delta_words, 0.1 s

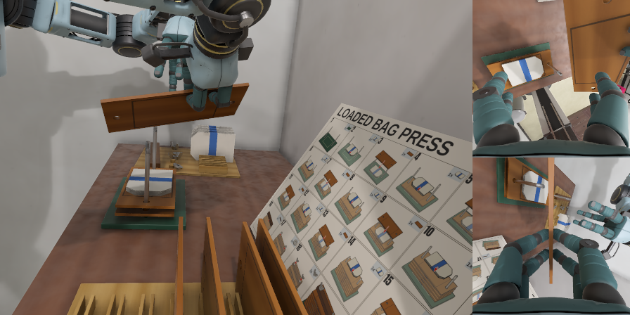R -50 57 567, -17 57 80, -34 -80 50, 0, tips 19 -8 129, 19 7 130, -19 7 130, -19 -8 130. L -116 64 709, -2 93 -37, -3 -37 -93, 112, tips 19 72 128, 19 -71 128, -19 -71 128, -19 72 128. Base. Camera 333, 3 27 96, 100 -10 0

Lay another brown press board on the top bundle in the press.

R right 4 down 24 away 33 tipaway 6 cw 10 tipleft 6 open 1t500527481i500460465m500461465r500541465 L right 2 down 3 near 21 tipaway 0t500500500i500500500m500500500r500500500 B500500500
